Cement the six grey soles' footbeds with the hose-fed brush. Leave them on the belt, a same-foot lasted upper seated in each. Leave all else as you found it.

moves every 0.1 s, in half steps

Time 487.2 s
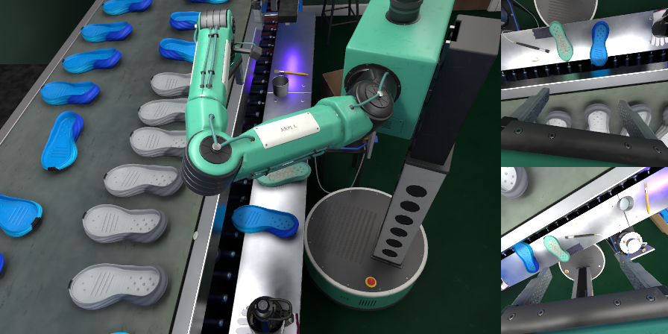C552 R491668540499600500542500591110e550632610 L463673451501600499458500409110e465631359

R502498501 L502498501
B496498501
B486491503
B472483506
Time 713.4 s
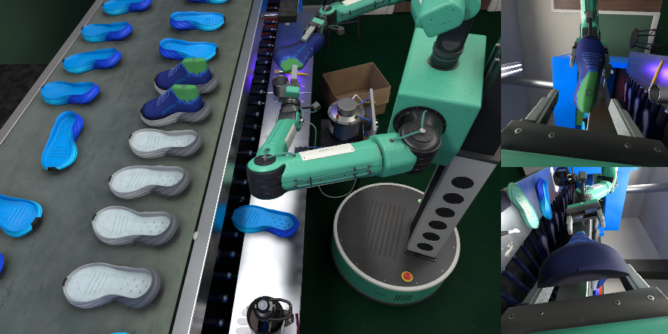C552 R522720568446509416508402484089e643701630 L512724534514487598491599514082e487694396

R501494498
L501498496
L502500494
R501494496
hold
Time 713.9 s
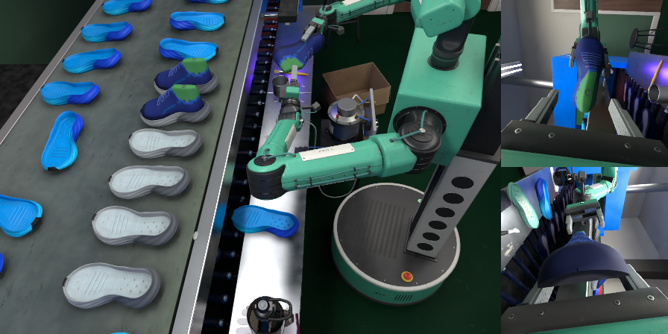C552 R522720568446509416508402484089e643701630 L512724534514487598491599514082e487694396

hold
hold
L507498530
L513498563499502497500
L518500586e489504589
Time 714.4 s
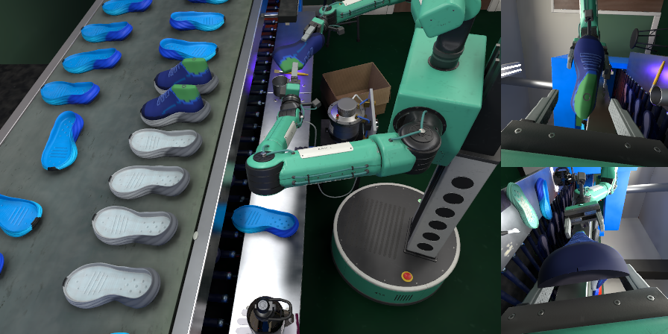C552 R522719568446509416508402484089e643701630 L513724540514487598492599514082e486695403

L516498590499500497500e494500595
L515498581499498497500e499504590
L513496568e501504572
L509496547
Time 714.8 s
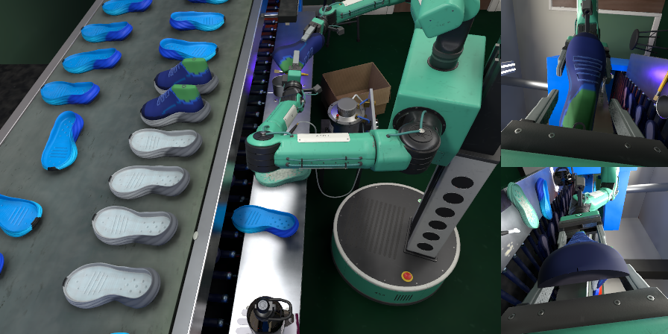C552 R522720568446509416507401484089e643702630 L516725558514488598494599513082e485696420

L507492530500500500460
R501496496497500501500 L504500512500500500460
L504496506500500500460
L504500501498500499460
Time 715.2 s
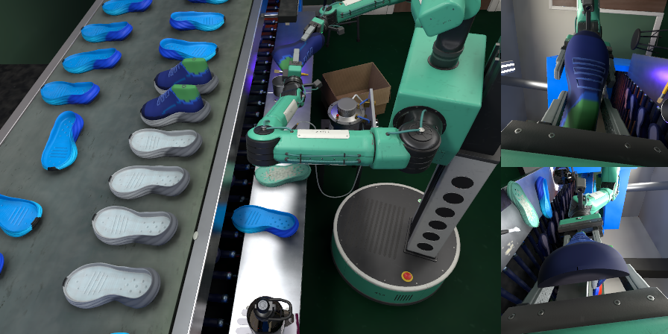C552 R522720569445509417507402484089e644701630 L517724562514488598494599513054e486696424

R501492490 L504500501498500499490
L504500501500500500490
L504500501500500500490
hold
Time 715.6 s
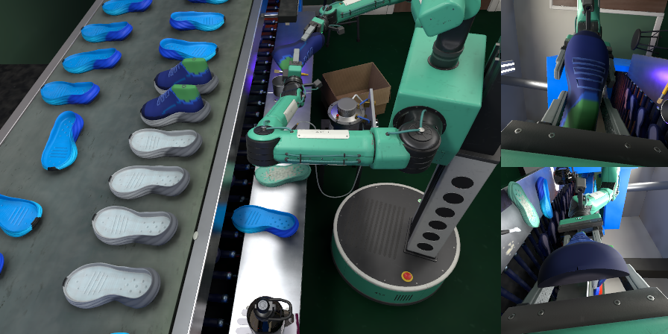C552 R522720569445510417507402484089e644701630 L517724562514488598494599513054e486696425

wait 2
B499503500
B498510500
B495522500
B492534500
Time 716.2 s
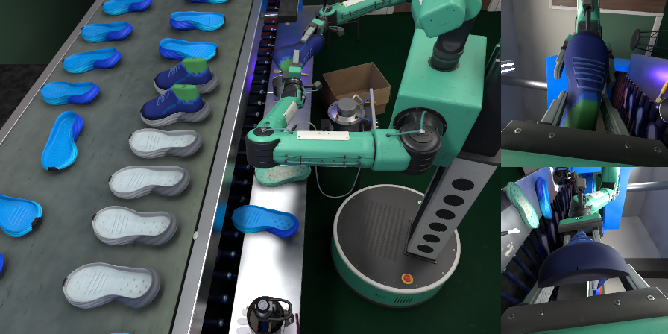C552 R522720566445509417507401485089e643701626 L516724559514488598494599513054e485696420

B490545500
B488554500
B487560500
B486564499
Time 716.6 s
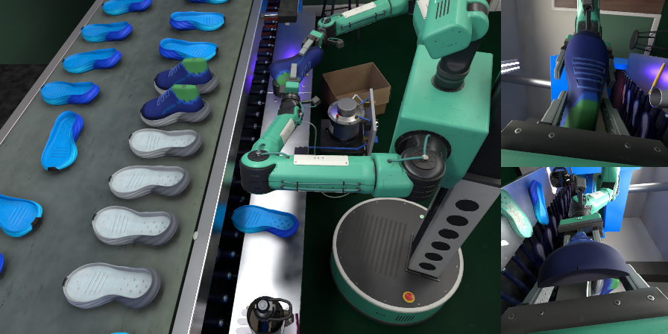C552 R518720543445510417507402484089e639701604 L512724537514488598494599513054e481696398

B486566499
B485566500
B486563500
B487557500
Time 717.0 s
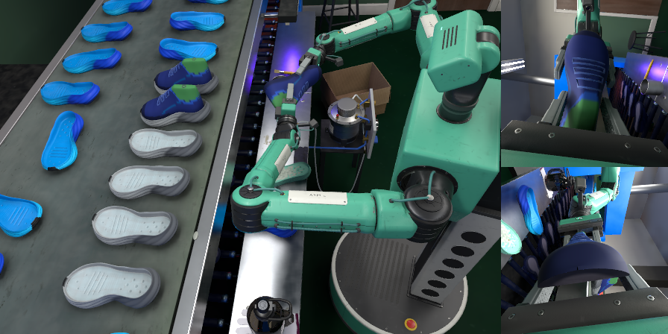C552 R513720519445510417507402484089e635701577 L508724512514487598494599513054e476696371

B489550500
B491541500
B493531500
B496520500
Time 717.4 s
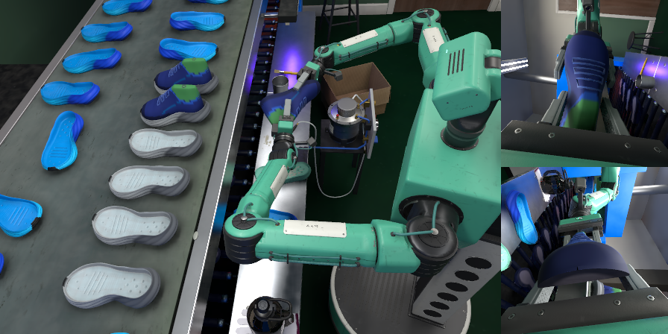C552 R510720497445510417507402484089e632701559 L504724491514487598494599514054e473696354

hold
hold
hold
hold
